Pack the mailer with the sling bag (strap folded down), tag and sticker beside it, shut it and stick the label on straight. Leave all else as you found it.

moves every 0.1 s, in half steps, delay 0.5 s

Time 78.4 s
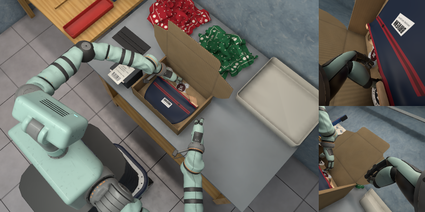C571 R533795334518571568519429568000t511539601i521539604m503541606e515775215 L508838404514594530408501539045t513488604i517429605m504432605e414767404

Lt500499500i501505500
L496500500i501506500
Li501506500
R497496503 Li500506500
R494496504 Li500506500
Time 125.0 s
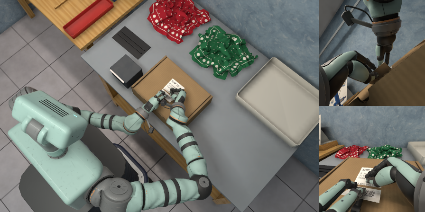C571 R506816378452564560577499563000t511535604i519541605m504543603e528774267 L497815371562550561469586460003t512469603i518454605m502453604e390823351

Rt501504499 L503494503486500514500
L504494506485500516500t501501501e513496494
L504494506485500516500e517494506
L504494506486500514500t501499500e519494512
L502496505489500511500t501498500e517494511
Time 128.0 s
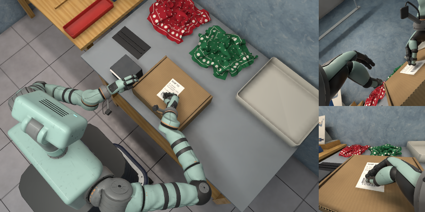C571 R498815372452564559577500563000t512536604i519543605m504544605e527777263 L462797382571559538449581472040t512487605i518435605m504434605e350810381

L479492533501504498500e479484494
L490496515e491496495
Le501502498
L501496498500500500500
hold
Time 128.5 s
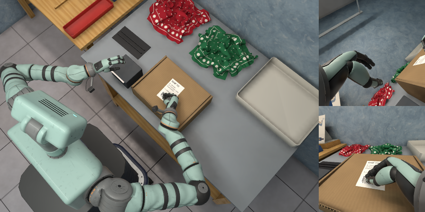C571 R498817372452564560577499563000t512536604i519543605m504544604e527778262 L447792403576558529446582480040t512487605i518435605m504434605e328786390

hold
L501498498
hold
hold
L503498497
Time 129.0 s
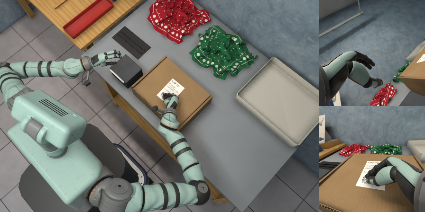C571 R498817372452564560577499563000t512536604i519543605m504543604e527778262 L445792408577557527446582481040t512487605i518435605m504434605e325784389

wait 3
R502488494t501501499i500499500m500502501
R509472486t500491500i500509501m499510502
R525452469502508501500t500480500i500519501m499518501 L499496497
R541440449502516501500t500477500i500521500m500516500e515458448
R553450434504522501500i499518499m500514500e510462433
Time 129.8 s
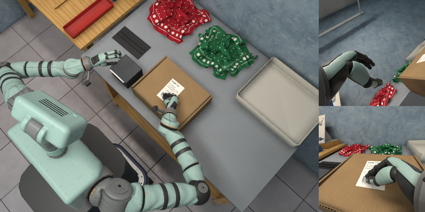C571 R498817372452564560577499563000t512536604i519543605m504543604e527778262 L445792408577557527446582481040t512487605i518435605m504434605e325784390

R562462427506528502500t501491500i499510498e499474423
R567468425504532501500e493476422
R569470426504532501500i499500499e492470426
R566472427506532502500e488466429
R566470427506532502500e483472433
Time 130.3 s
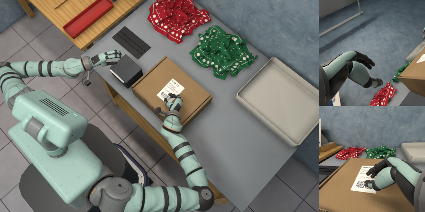C571 R504808366455564563581499558023t512522604i519556607m503558605e529772255 L445792408577557527446582481040t512487605i518435605m504434605e325784389

R566470427504532501500e476486433
R560474431504532501500e473498441
R545478449504524501500e478504457
R532484467502516501500e485506471
R517492483e492506486
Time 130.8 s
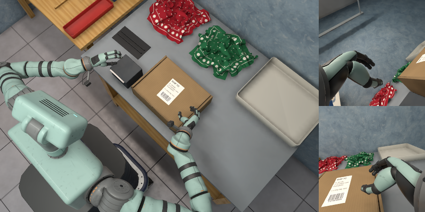C571 R522799346474560576595499532040t513513604i517566605m504565605e528763234 L445792407577557527446582481040t512487605i518435605m504434605e325784389

R504496495e497504497
Re499504502
hold
hold
hold
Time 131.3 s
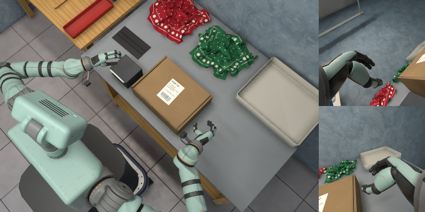C571 R537793331492557582600500509040t513513604i517565605m504565605e522761220 L445792407577557527446582481040t512487605i518435605m504434605e325784390

hold
hold
hold
hold
hold
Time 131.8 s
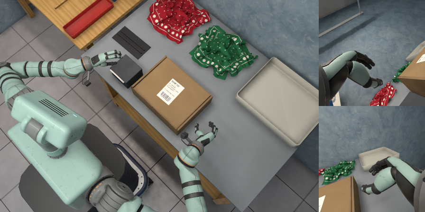C571 R538793330493557582600500508040t513513604i517565605m504565605e521761219 L445792407577557527446582481040t512487605i518435605m504434605e325784389

hold
hold
hold
hold
hold
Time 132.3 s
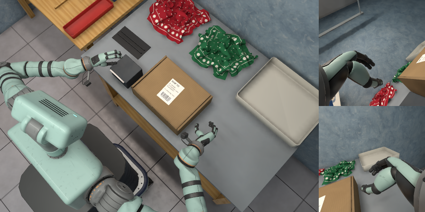C571 R538793330493557582600500508040t513513604i517565605m504565605e521761219 L445792407577557527446582481040t512487605i518435605m504434605e325784389

done
